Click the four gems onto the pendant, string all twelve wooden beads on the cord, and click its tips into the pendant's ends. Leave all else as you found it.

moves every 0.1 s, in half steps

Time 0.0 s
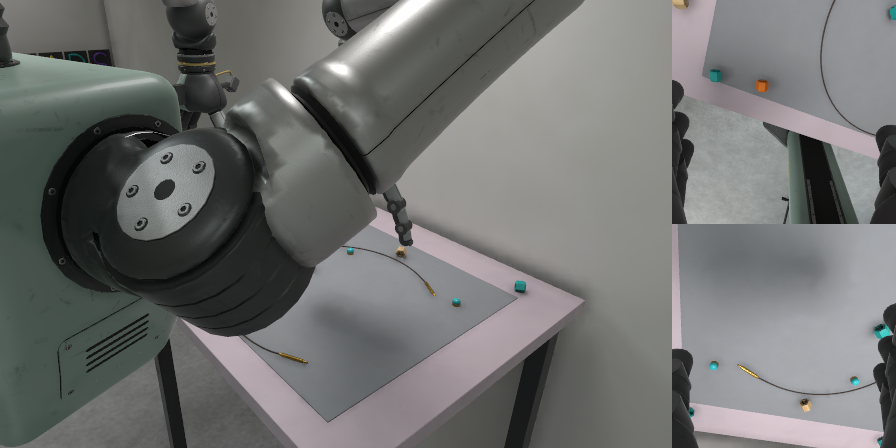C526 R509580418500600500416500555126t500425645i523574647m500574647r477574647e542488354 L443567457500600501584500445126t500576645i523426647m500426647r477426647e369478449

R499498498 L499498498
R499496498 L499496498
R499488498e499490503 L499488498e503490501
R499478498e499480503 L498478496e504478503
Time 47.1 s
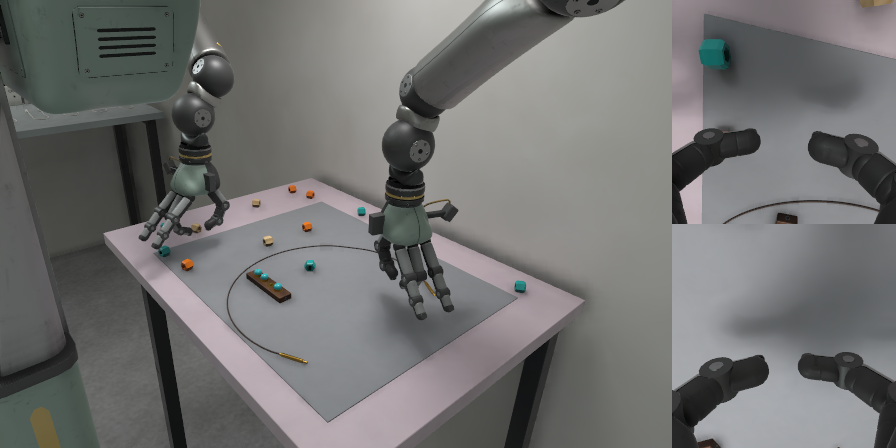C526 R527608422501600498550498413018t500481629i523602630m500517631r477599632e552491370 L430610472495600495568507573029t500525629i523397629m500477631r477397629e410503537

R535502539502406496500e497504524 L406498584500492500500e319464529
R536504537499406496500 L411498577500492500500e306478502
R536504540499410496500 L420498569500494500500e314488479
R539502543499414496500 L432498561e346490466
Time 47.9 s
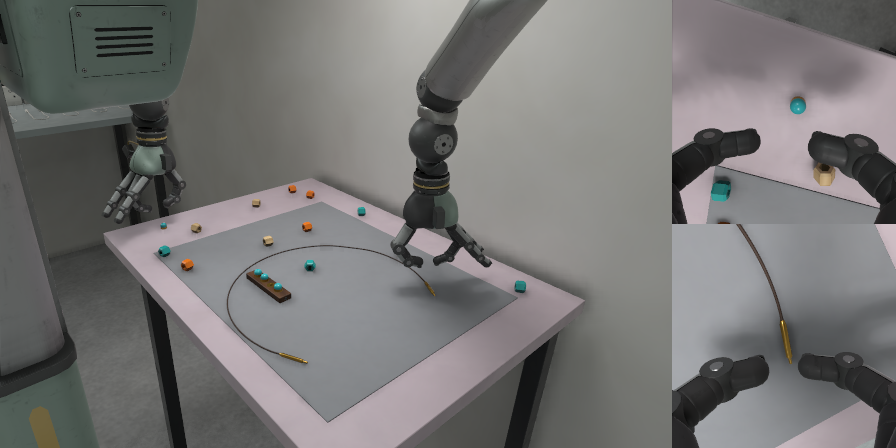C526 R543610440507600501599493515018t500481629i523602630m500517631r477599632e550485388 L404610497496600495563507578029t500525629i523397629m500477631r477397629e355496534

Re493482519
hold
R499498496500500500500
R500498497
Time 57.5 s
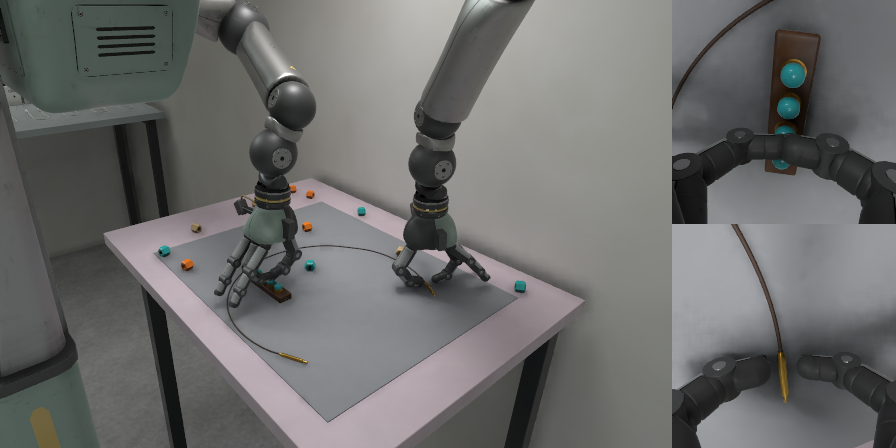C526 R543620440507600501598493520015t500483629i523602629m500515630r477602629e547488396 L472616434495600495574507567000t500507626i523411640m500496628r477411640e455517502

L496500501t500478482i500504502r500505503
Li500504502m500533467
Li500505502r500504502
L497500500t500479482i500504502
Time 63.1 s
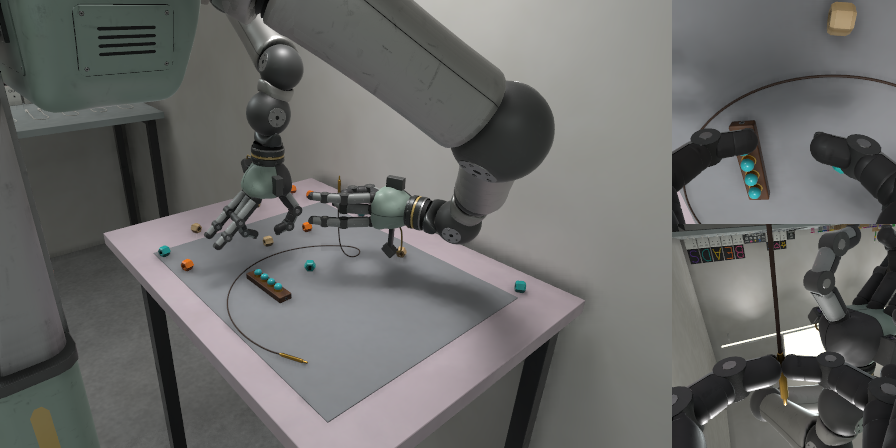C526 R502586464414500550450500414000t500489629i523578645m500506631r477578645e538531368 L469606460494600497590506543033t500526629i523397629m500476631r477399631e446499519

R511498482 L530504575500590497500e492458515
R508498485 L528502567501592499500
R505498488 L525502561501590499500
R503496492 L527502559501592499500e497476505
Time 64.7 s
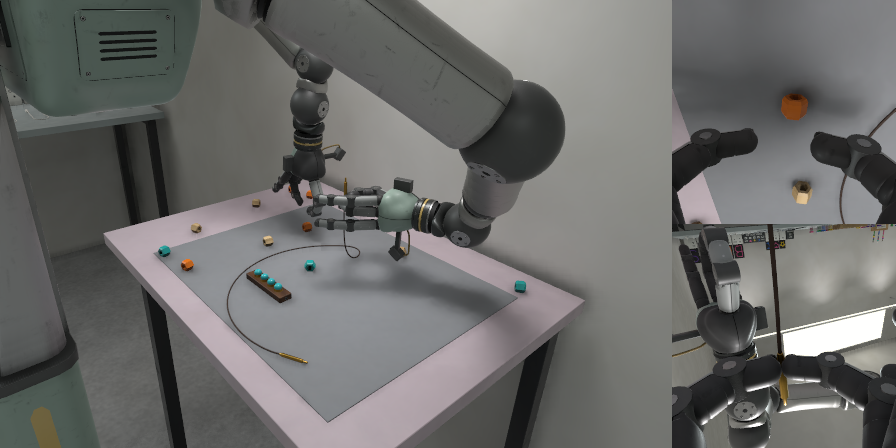C526 R504586461413500550450500413000t500489629i523578645m500506631r477578645e540530366 L485609496495600508551509415033t500526629i523397629m500476631r477399631e441490524

R496500501
hold
hold
L501538499500502500500t500498500m500501500
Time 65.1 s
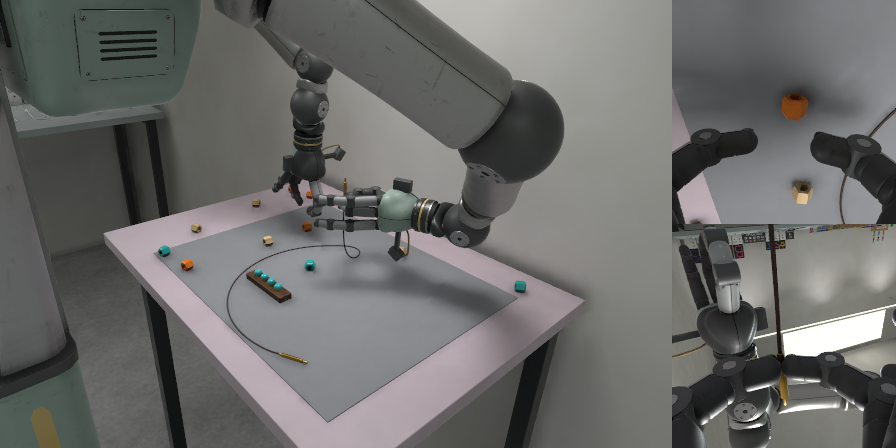C526 R504586461413500550450500413000t500489629i523578645m500506631r477578645e540530366 L485610496495600508551509415033t500526629i523397629m500476631r477399630e441490524

L507574499t500495500m500504500e505568485
L504564499499502499500t500494500m500505500e498566489
L499536501m500505500
L496514501m500505500
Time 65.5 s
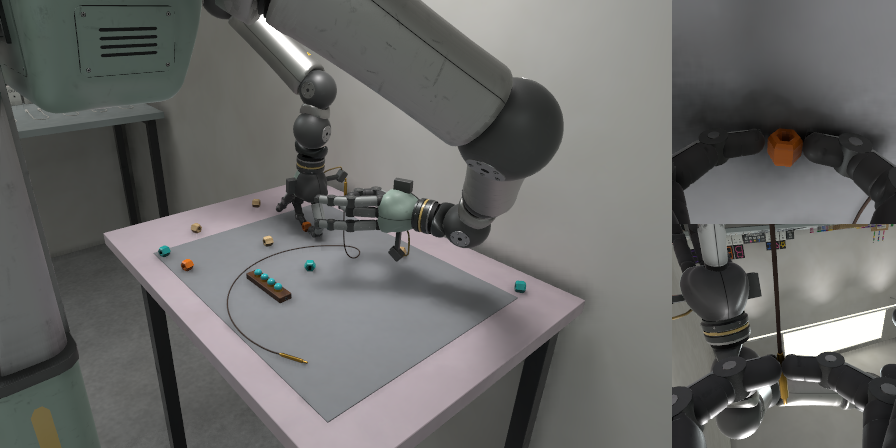C526 R504586462413500550450500413000t500489629i523578645m500506631r477578645e539530366 L486621496495600507550508414022t500521628i523397629m500481631r477399630e442501522

L496504498501500499500t500498500m500505500
hold
Lt500502500m500502499r500499499
Lt500500499i500502502m500504497r500501500
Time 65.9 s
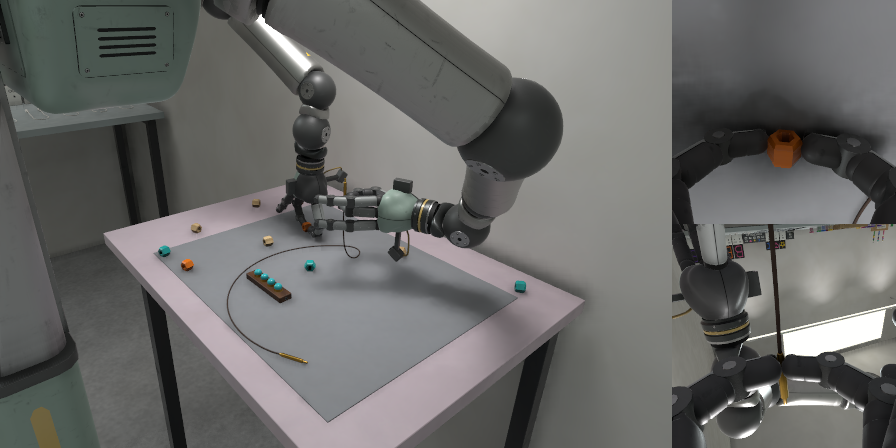C526 R504586461413500550450500413000t500489629i523578645m500506631r477578645e539530366 L486622496496600508550509414019t500520628i523397629m500483631r477399631e442501522

Lt500498499i500506505m500507496r500504503
Li500506505m500507496r500506505
L496496501t500496500i500506505m500508497r500505504
L496484501i500506505r500504503
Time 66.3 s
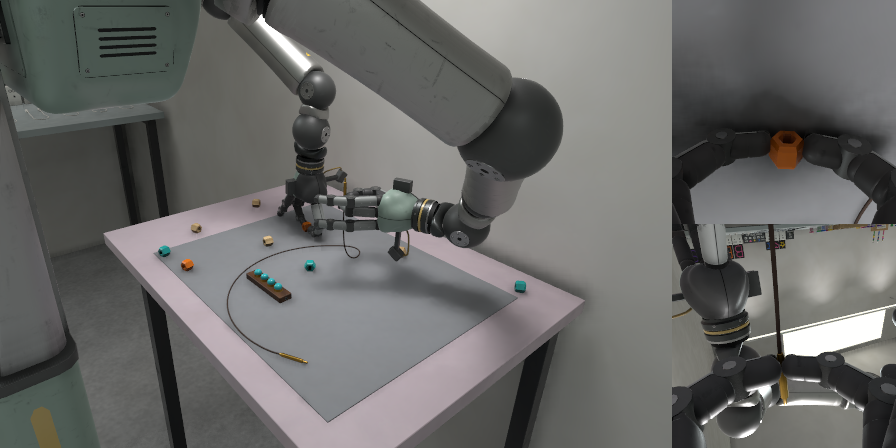C526 R504586461413500550450500413000t500489629i523578645m500506631r477578645e539530366 L486621496496600508550509414017t500520628i523404634m500485629r477407637e442501522

L497464497497498500500t500495499i500506505r500504502
L503430489482482492500t500494498i500507505m500506498r500503502
L510404481464466487500r500502501
L514408474448452484500m500506498r500505503
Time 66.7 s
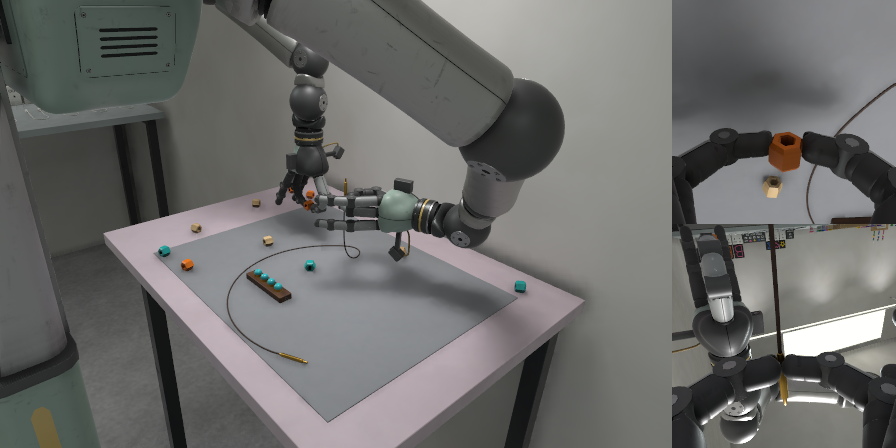C526 R504586461413500550450500413000t500489629i523578645m500506631r477578645e539530366 L488606493503599489564490424015t500519628i523411640m500486629r477411640e433495529

L514424468437446487500i500502501m500507498r500504503
L517436468430444491500i500502501r500504502
L520442468427446496500i500503501r500502501
L519448467425450503500i500504502m500506498r500500499
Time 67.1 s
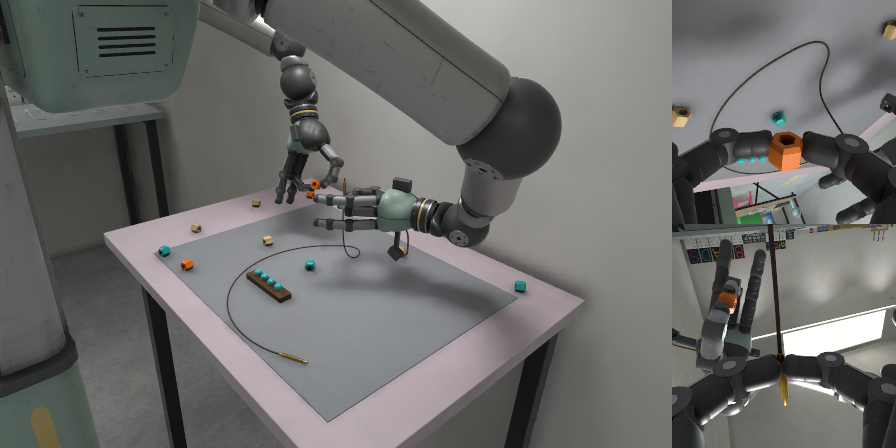C526 R504586462413500550450500413000t500489629i523578645m500506631r477578645e539530366 L492592485521582447586459470015t500519629i523414641m500486630r477416643e412499537

L517448468423454510500t500496498i500504502m500505498r500501500
L517448468420460516500t500497499i500504502m500504499r500502501
L519448467418466517500i500502501m500503499r500502501
L521446460415472522500t500498499i500498498m500502500r500498499
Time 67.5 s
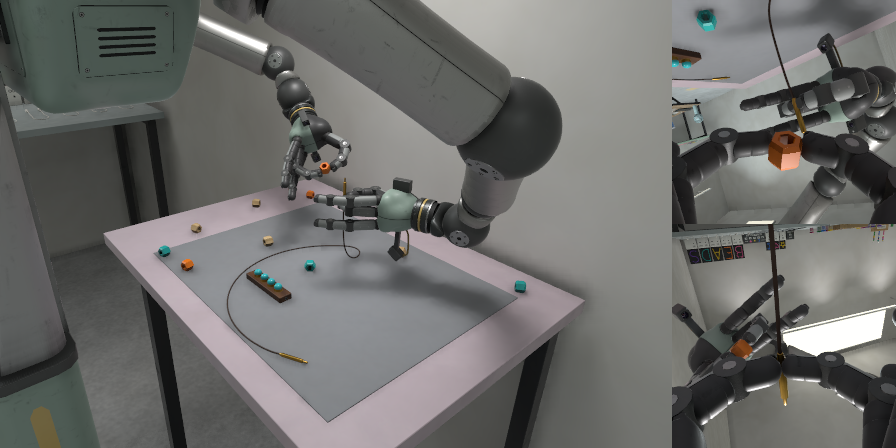C526 R504586462413500550450500413000t500489629i523578645m500506631r477578645e539530366 L497580478533543416592467520015t500519629i523418643m500486631r477417643e402511537

L524448452417480524500i500494496r500495497
L529456436424486523500i500492495m500502499r500492495
L532466425435492521500t500499499i500492495m500502499r500492495
L531480427460496512500i500493496r500493495
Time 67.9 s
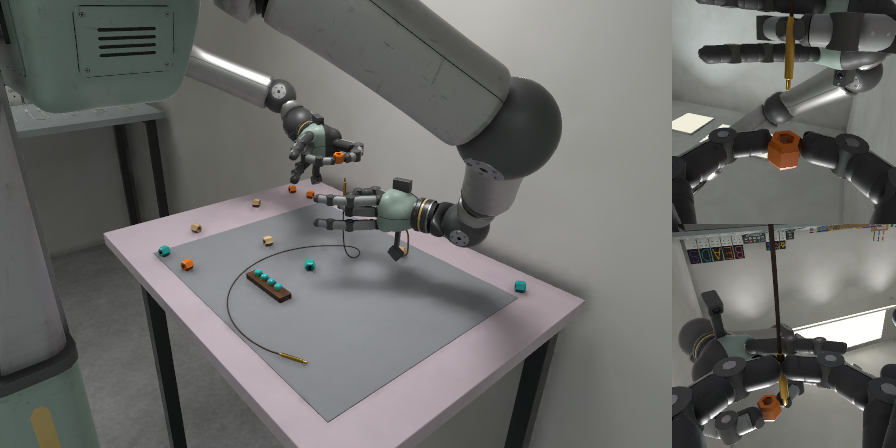C526 R504586462413500550450500413000t500489629i523578645m500506631r477578645e539530366 L504571464537502407593499537016t500519629i523409638m500485631r477409638e403528529

L523494439i500494496r500494496
L512498465t500498499
L502500487t500497499i500500501m500504498r500499500
L497500500500500500500i500503502r500503502
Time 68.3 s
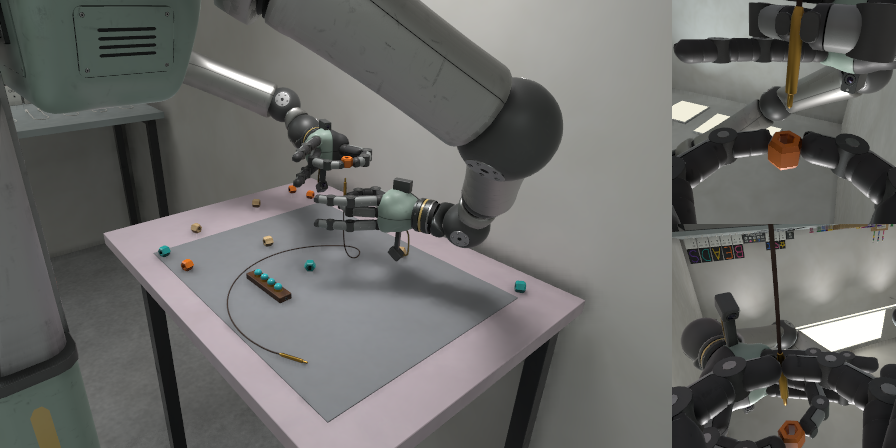C526 R504586461413500550450500413000t500489629i523578645m500506631r477578645e539530366 L506570458538500407593500538016t500519629i523405635m500485631r477404635e405533525

Li500505503
L497500500i500503502m500504498r500502501
L497514503i500503502r500504502
L495530507501500499500
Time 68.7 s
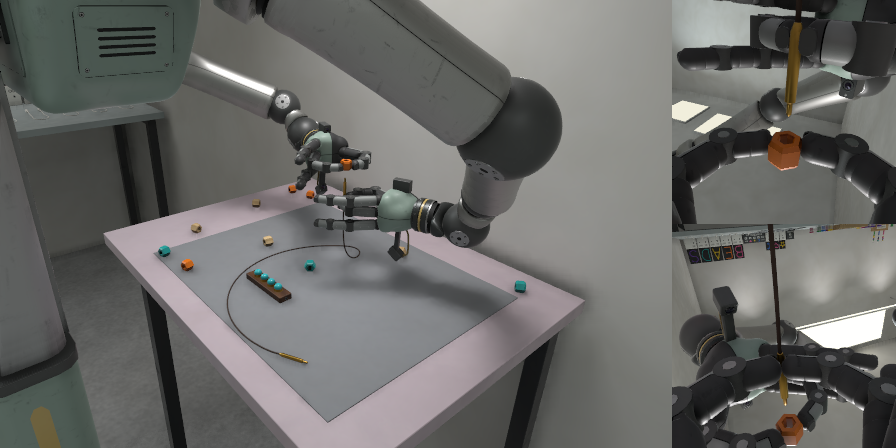C526 R504586462413500550450500413000t500489629i523578645m500506631r477578645e539530366 L506573458538500407593500538016t500519629i523410638m500486631r477410638e405533525

L496536504
L497532500
L497524500i500502501r500501501
L497516500
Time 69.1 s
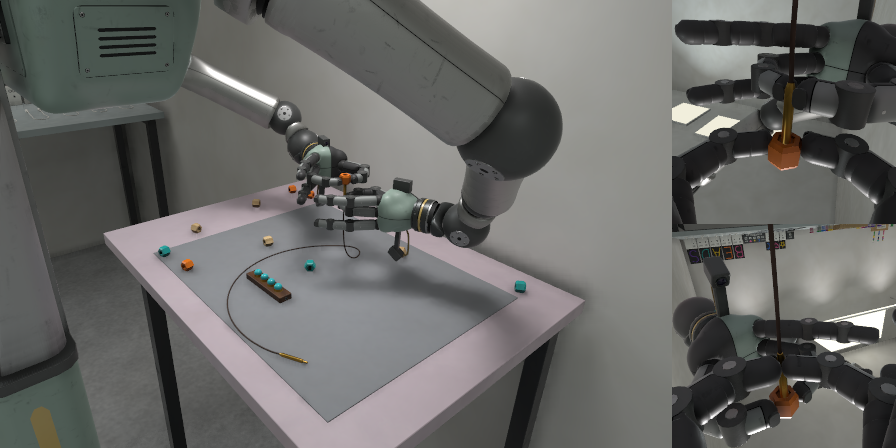C526 R504586462413500550450500413000t500489629i523578645m500506631r477578645e539530366 L506579459538500407593500538016t500519629i523412640m500486631r477411639e408534523

L499508499
hold
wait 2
L497500500t500498499m500502499
L497502500t500499500m500501500
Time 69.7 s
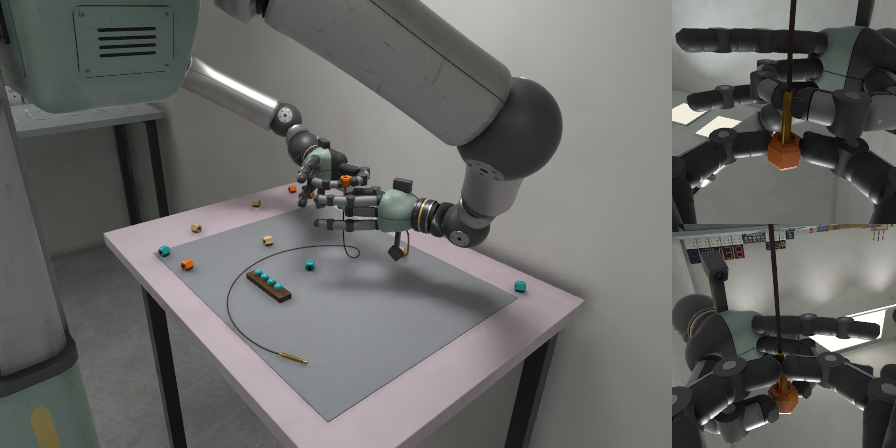C526 R504586462413500550450500413000t500489629i523578645m500506631r477578645e539530366 L506580459538500407593500538016t500519629i523413640m500486631r477412640e408534523

Lt500501500m500499500
hold
Lt500502500m500499500
Lt500502500m500499500
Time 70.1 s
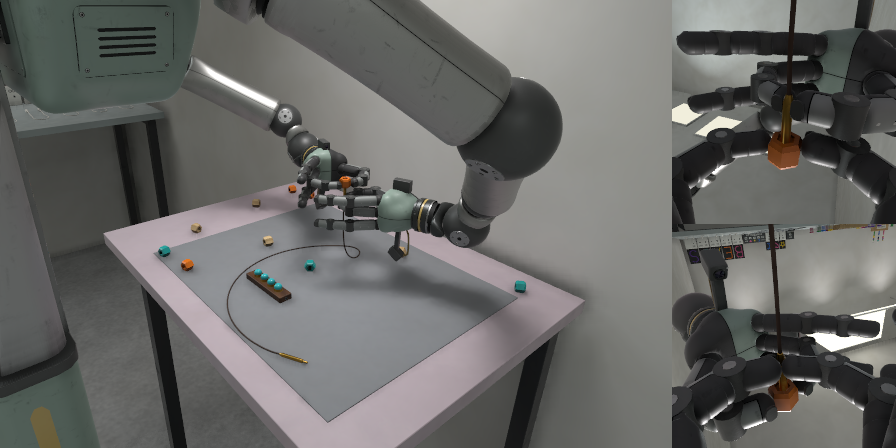C526 R504586462413500550450500413000t500489629i523578645m500506631r477578645e539530366 L506581459538500407593500538018t500520629i523413640m500484631r477412640e408535523

Lt500504500m500496500
Lt500503500i500498499r500498499
Lt500501500i500492495r500492495
Li500489493r500489492
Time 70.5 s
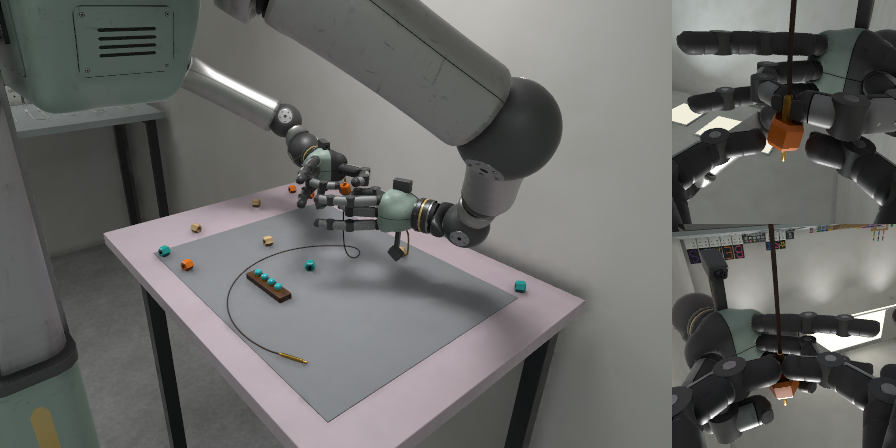C526 R504586462413500550450500413000t500489629i523578645m500506631r477578645e539530366 L506581459538500407593500538025t500523629i523410639m500481631r477409638e408535523

Lt500496500i500488490m500503499r500488491
L493492504t500494500m500506499
L490488509501500501500
L491490508t500496500m500505500
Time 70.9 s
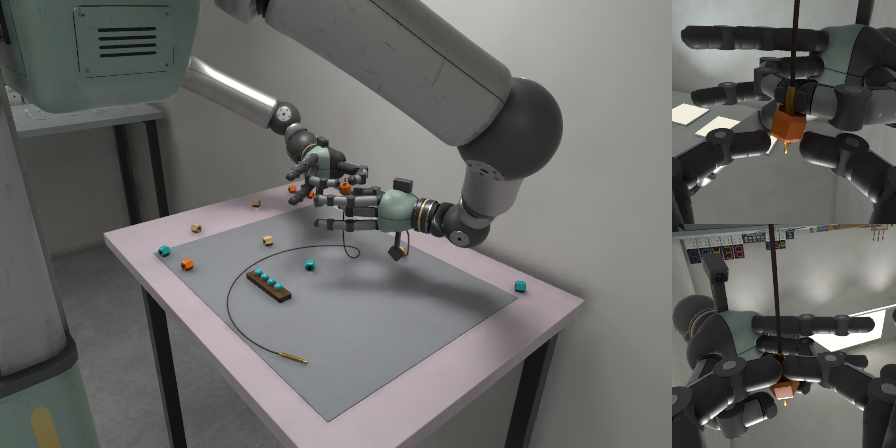C526 R504586462413500550450500413000t500489629i523578645m500506631r477578645e539530366 L505579460538501407593500538016t500518629i523402633m500485630r477398630e407534524

Lt500497500m500505500
Lt500497500m500505500
Lt500496500m500505500
Lt500496500m500505500
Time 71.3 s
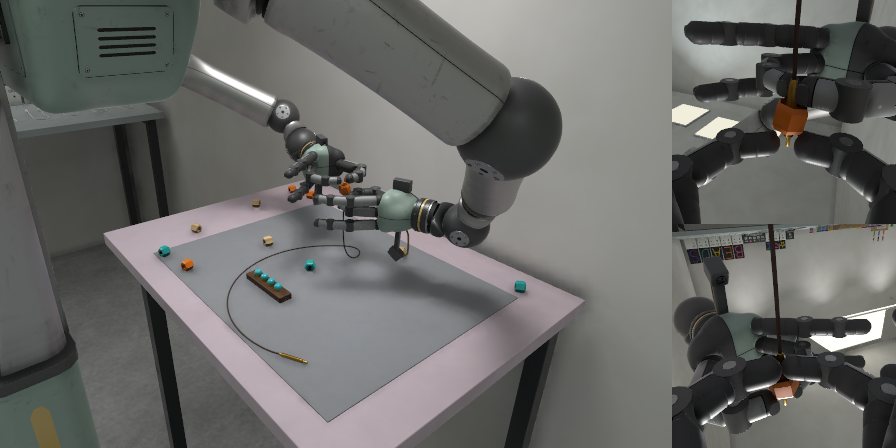C526 R504586462413500550450500413000t500489629i523578645m500506631r477578645e539530366 L505579461538501407593500538007t500515629i523402633m500490631r477398629e407533524

Lt500496500m500505500
Lt500496500m500504500
Lt500495500
Lt500495499m500501500
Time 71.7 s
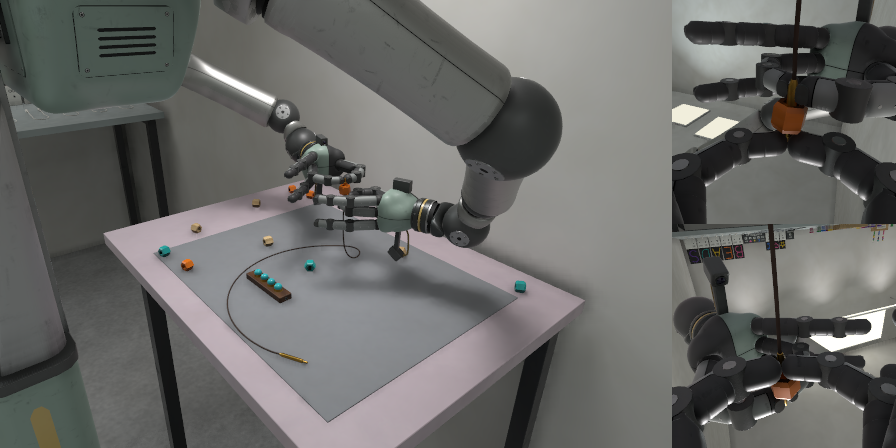C526 R504586462413500550450500413000t500489629i523578645m500506631r477578645e539530366 L505579461538501407593500538000t500511630i523402633m500494631r477398629e407533524

Lt500499498i500496496m500503498r500501501
Rt500504497m500495497 L499498499t500498497i500499499m500507495r500503503
R499496499t500501499m500498499 L499496499t500497497i500503502m500508495r500506505
R499494499t500499500m500501500 L499494499t500498498i500504503m500505497r500507506
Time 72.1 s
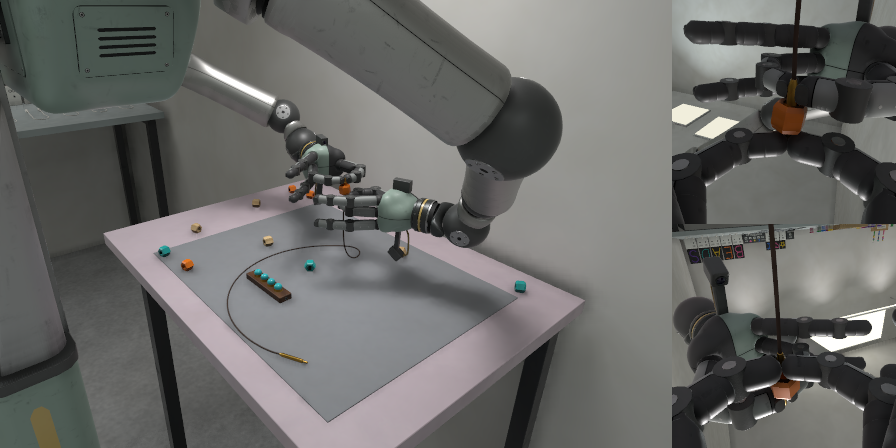C526 R504586462413500550450500413000t500489629i523578645m500506631r477578645e539530366 L505579460537501407593500537000t500511629i523404635m500495631r477400632e407533524

Lt500499499m500504498r500506505
Rt500499500m500502500
Rt500498500m500502500 Li500497498r500502501
R497498500t500496500m500504500 Li500496497
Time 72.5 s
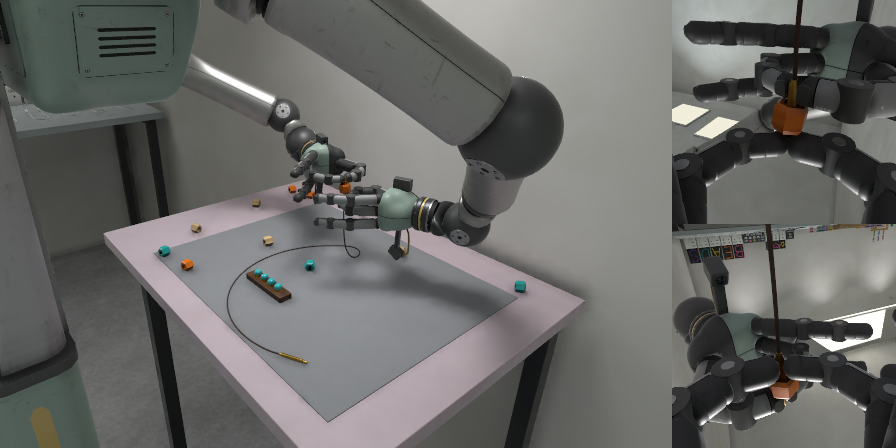C526 R504585461413500550450500413003t500488629i523578645m500508631r477578645e540530366 L505578460538501407593500538000t500511629i523409639m500495631r477406637e407533524

Rt500493500i500508496m500508500r500508496
Rt500491500i500514492m500511500r500516491
Rt500491500i500514492m500510500r500517490
Rt500495500i500513491r500515490
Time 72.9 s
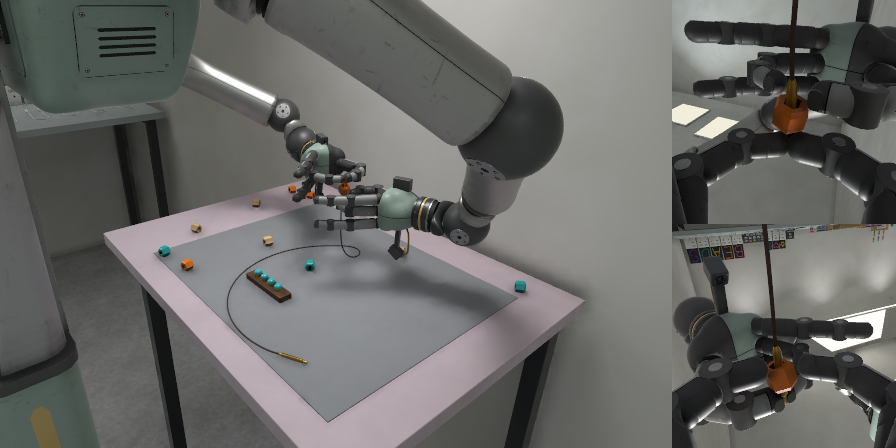C526 R504585462413500550450500413021t500480629i523590639m500518631r477591638e540530366 L505578461538501407593500538000t500511629i523408638m500496630r477411640e407533524

Rt500498500i500511492r500510492
Ri500509493r500506495
hold
Rr500502498
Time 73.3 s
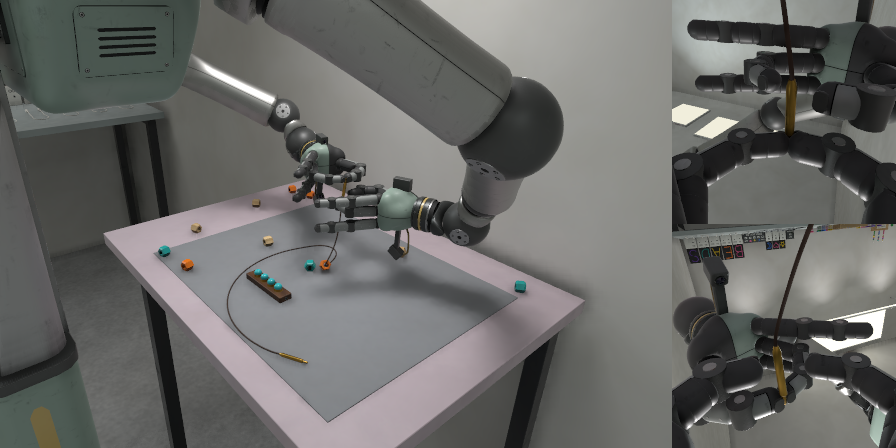C526 R504585462413500550450500413026t500477629i523602630m500521631r477601630e540530366 L505578461538501407593500538000t500511629i523408638m500496630r477411640e407533524

hold
Rr500501499
R497498497
R499496496
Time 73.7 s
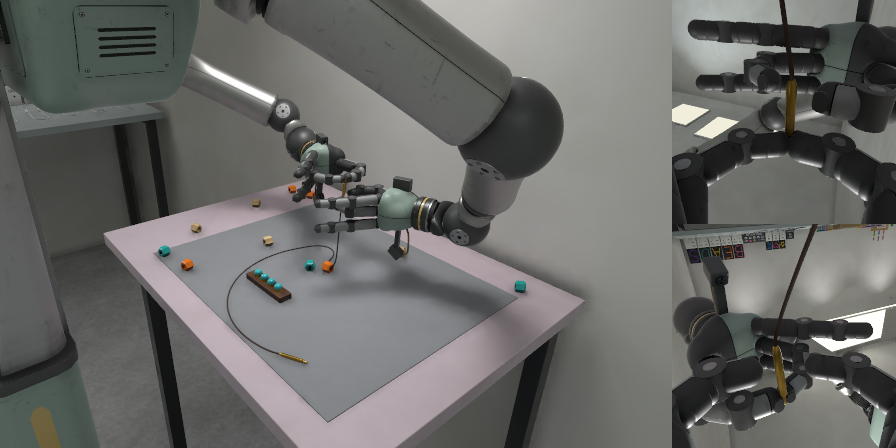C526 R504585462413500550450500413026t500477629i523602629m500521631r477602629e540530366 L505578461538501407593500538000t500511629i523408638m500496630r477411640e407533524

hold
hold
hold
hold
R493500507t500503500m500496500 L496496504483500493500
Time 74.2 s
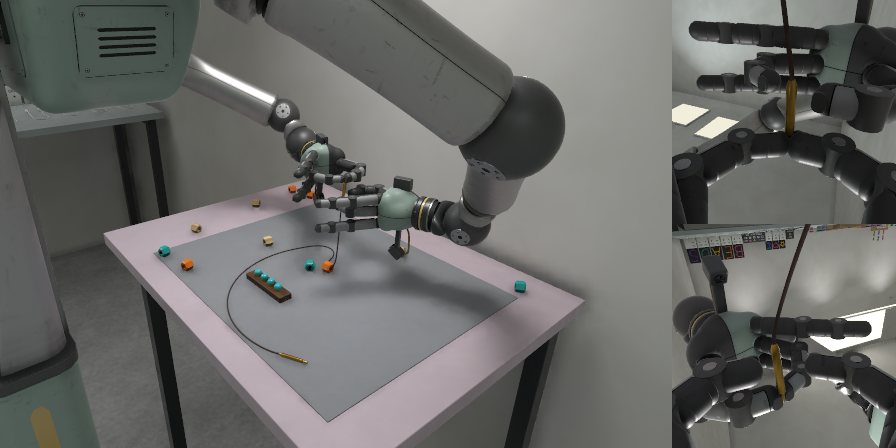C526 R504585461413500550450500413026t500477629i523602629m500521631r477603629e540530366 L505578461538500407593500538000t500511629i523408638m500496630r477411640e407533524

R488502514t500505500m500495500 L492496510469500490500
R490500509m500495500 L494498508478500493500t500497499m500503498
Rt500504500m500495500
Rt500503500m500495500 Lt500498499
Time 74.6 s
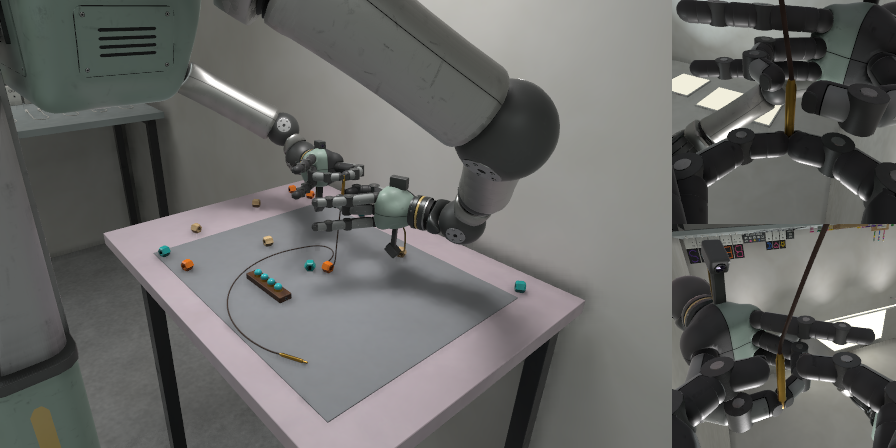C526 R503585463413500550450500413015t500482629i523602629m500515631r477603629e539530367 L504578462537486408593501537000t500511629i523408638m500496630r477411640e408537521

Rt500503500m500495500 Lr500495496
Rt500503500m500495500
R497500500t500504500m500495500 L499498499
Rt500504500m500495500
